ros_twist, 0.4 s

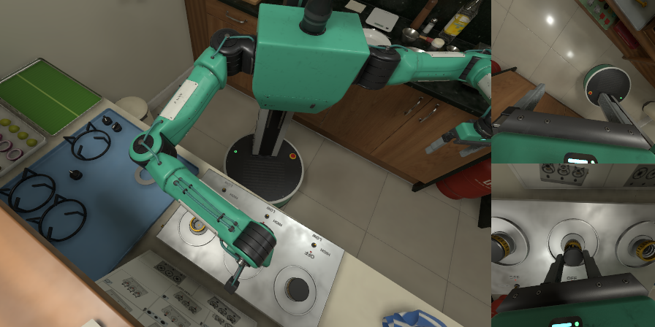R 659 -139 137, 0 -1 -100, -28 -96 1, 38. L 312 505 245, 0 0 -100, 0 -100 0, 110. Base. Camera 726 -186 833, -46 4 -89, -6 100 7

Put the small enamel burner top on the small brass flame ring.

right_twist: {linear: {x: -0.001, y: -0.002, z: -0.036}, angular: {x: 0.00, y: 0.00, z: 0.00}}
right_gripper: {position: 0.029}
left_twist: {linear: {x: 0.000, y: 0.000, z: 0.000}, angular: {x: 0.00, y: 0.00, z: 0.00}}
left_gripper: {position: 0.110}
cmd_vel: {linear: {x: 0.000, y: 0.000}, angular: {z: 0.000}}
